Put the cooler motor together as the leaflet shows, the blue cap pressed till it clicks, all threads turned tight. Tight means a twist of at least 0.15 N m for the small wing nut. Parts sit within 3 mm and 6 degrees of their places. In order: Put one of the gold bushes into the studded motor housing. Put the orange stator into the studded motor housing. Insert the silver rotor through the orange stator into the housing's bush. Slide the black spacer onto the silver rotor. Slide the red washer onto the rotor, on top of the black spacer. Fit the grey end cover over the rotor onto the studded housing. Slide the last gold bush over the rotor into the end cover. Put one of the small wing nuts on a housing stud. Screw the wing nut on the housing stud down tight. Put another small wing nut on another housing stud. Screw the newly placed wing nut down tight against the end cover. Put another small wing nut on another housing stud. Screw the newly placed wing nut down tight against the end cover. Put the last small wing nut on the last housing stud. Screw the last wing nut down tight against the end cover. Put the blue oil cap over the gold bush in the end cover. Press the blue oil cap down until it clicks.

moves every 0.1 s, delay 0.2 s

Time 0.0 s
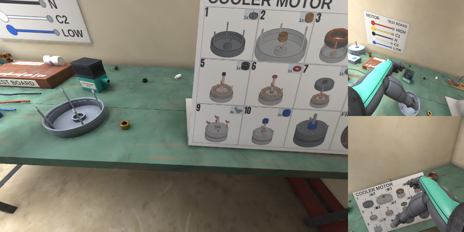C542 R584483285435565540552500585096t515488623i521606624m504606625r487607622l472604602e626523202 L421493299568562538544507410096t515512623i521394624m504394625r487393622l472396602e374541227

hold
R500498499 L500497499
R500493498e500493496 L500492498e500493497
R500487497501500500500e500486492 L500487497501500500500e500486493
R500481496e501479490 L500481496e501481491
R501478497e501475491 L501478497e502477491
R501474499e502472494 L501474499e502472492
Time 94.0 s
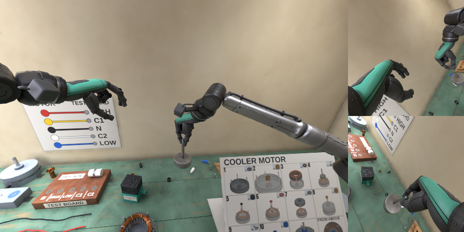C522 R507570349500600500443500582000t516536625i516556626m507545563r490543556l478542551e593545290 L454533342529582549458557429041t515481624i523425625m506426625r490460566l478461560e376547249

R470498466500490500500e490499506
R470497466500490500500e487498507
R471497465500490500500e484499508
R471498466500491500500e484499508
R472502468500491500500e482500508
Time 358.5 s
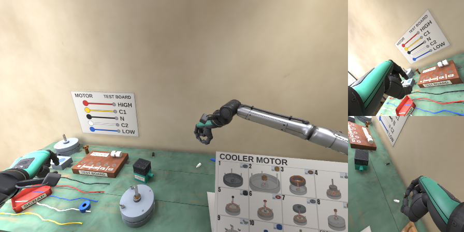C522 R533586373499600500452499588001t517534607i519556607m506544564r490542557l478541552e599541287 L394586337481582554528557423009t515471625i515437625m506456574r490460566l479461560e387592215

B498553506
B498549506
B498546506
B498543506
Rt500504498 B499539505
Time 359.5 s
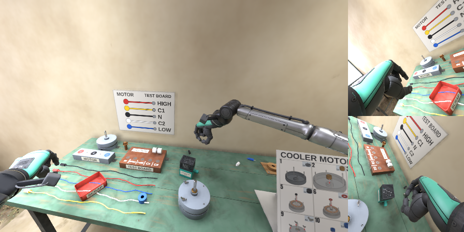C522 R533586373500600500452500588000t517535606i519556607m506544564r490542557l478541552e599541286 L394586337481582554528557423009t515471625i515437625m506456574r490460566l479461560e387592215

B499510502
hold
hold
hold
hold
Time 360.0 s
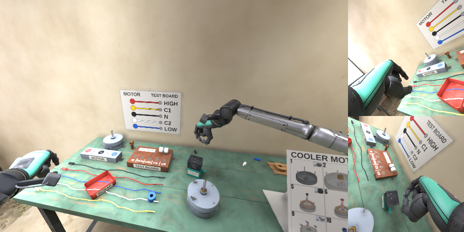C522 R533586373500600500452500588000t517535606i519556607m506544564r490542557l478541552e600541286 L394586337481582554528557423009t515471625i515437625m506456574r490460566l479461560e388592215

hold
hold
hold
hold
hold
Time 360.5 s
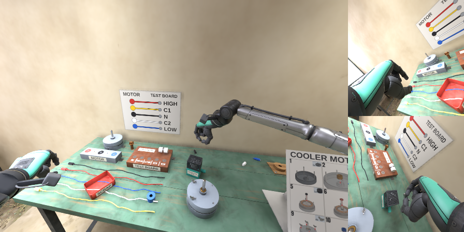C522 R533586373499600500452499588000t517535606i519556607m506544564r490542557l478541552e599541286 L394586337481582554528557423009t515471625i515437625m506456574r490460566l479461560e387592215

R503503494500503500500
R507507487500507500500t501503499
R513513477500513500500
R518518467500518500500
R521522461499521500500
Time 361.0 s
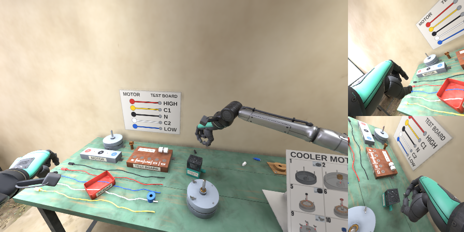C522 R534587371499600500457499590000t517535606i519556607m506544564r490542557l478541552e601541284 L394586337481582554528557423009t515471625i515437625m506456574r490460566l479461560e387592215

R520525461499521500500
R517528468499517499500
R512530477499513499500
R507532488e504505495
R502531496500503500500
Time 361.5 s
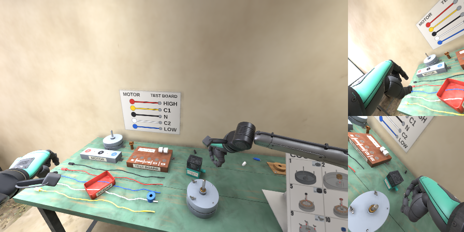C522 R544599352499600501490499599001t517535606i519556607m506544564r490542557l478541552e613545273 L394586337481582554528557423009t515471625i515437625m506456574r490460566l479461560e387592215

R501523500500501500500
R500515500
R500507500
hold
hold
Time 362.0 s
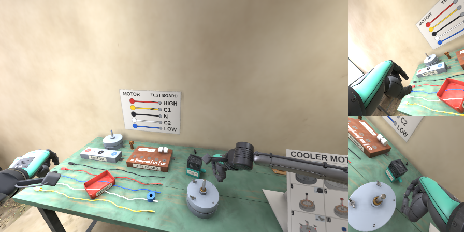C522 R545613349500600500497500600001t517535606i519556607m506544564r490542557l478541552e613548271 L394585337481582554528557423009t515471625i515437625m506456574r490460566l479461560e387592215

hold
hold
R496506499499500500500
R493514498499500501500
R492518497498500501500
R493518498498500502500
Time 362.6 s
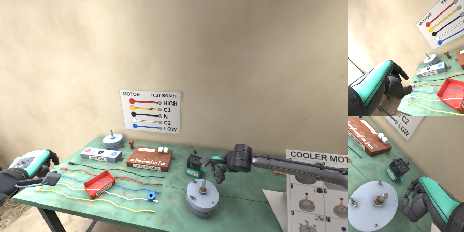C522 R544615348500600499496501600001t517535606i519556607m506544564r490542557l478541552e613548272 L394585337481582554528557423009t515471625i515437625m506456574r490460566l479461560e387592215

R496514499
R499510499
R500505500
R500503500
hold
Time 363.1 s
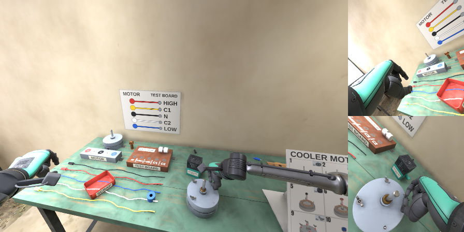C522 R542623347498600497496502600001t517535606i519556607m506544564r490542557l478541552e611551274 L394585337481582554528557423009t515471625i515437625m506456574r490460566l479461560e387592215

hold
hold
R500501500
R500502500
hold
hold
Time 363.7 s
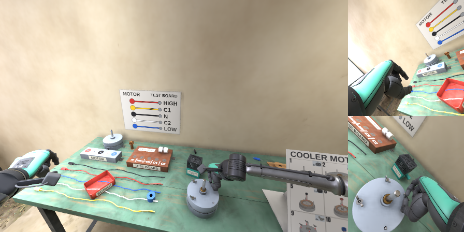C522 R542624348497600498496502600001t517535606i519556607m506544564r490542557l478541552e611552274 L394585337481582554528557423009t515471625i515437625m506456574r490460566l479461560e387592215

R501501499
R501502499
hold
hold
R500501500
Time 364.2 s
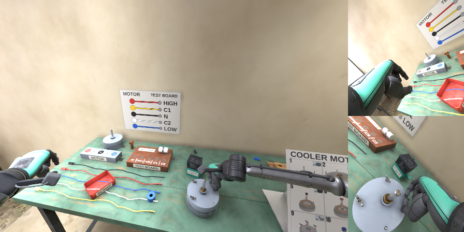C522 R542624347497600498496502600001t518535606i519556607m506544564r490542557l478541552e611552274 L394586337481582554528557423009t515471625i515437625m506456574r490460566l479461560e387592215

hold
hold
hold
R501500500
hold
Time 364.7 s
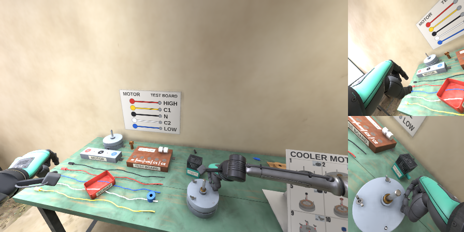C522 R542624348497600498496502600001t518535606i519556607m506544564r490542557l478541552e611552274 L394586337481582554528557423009t515471625i515437625m506456574r490460566l479461560e387592215

R500500499
R499501500
R499500501
hold
R501499502
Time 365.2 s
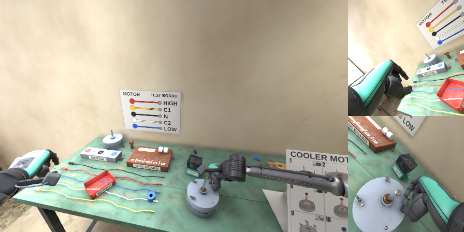C522 R542624348498600498496502600001t518535606i519556607m506544564r490542557l478541552e611552274 L394585337481582554528557423009t515471625i515437625m506456574r490460566l479461560e387592215

hold
hold
R500499499
R500499497
hold
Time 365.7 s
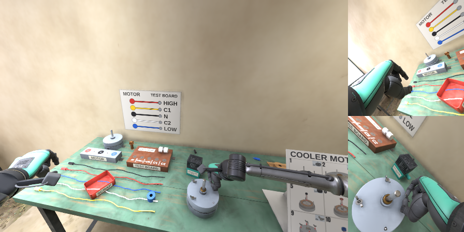C522 R542624348498600498496502600001t518534606i519556607m506544564r490542557l478541552e611552275 L394585337481582554528557423009t515471625i515437625m506456574r490460566l479461560e387592215

hold
hold
R502501500
R502502500
R501502499
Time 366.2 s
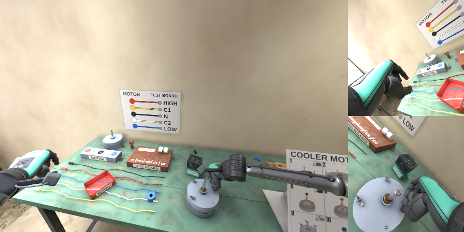C522 R542624347498600498496502600001t518535606i519556608m506544564r490542557l478541552e611552274 L394586337481582554528557423009t515471625i515437625m506456574r490460566l479461560e387592215

R500501499
R499501500
R499501501
R500500500
R501500500
hold
R500500499
R500499500
R500498501
